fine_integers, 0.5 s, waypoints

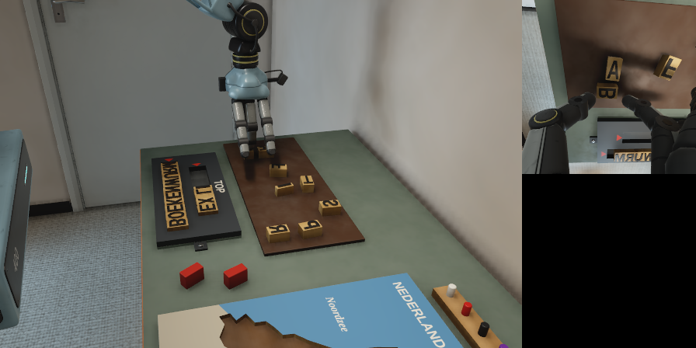R 633 450 58, 0 -5 -100, -15 -99 5, 43, tips 0 -34 176, 30 124 157, 0 32 178, -30 124 157. Camera 285 -516 536, 32 81 -50, 93 -37 1
63280,45011,5783,30855,-2266,-2,4291,0,-3413,17618,3034,12421,15692,0,3207,17837,-3034,12437,15729

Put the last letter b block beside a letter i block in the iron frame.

63434,45243,3091,30961,-2326,14,4249,0,-3406,17627,3034,12426,15685,0,3161,17841,-3034,12466,15748
